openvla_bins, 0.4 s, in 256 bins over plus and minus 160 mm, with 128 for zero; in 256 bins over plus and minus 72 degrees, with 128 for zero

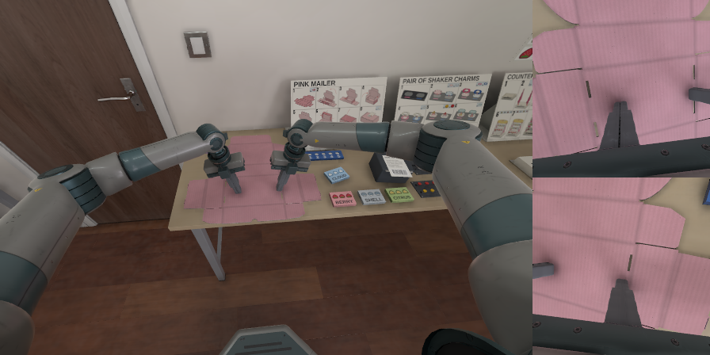R 52 37 826, -21 66 73, 97 7 22, 0. L -110 46 818, 21 62 75, 97 -21 -10, 0. Base. Head -5 48. Camera 658, 0 -67 -75

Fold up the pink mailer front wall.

120 126 92 137 130 126 0 128 128 128 128 128 128 10 128 128 128 128 128
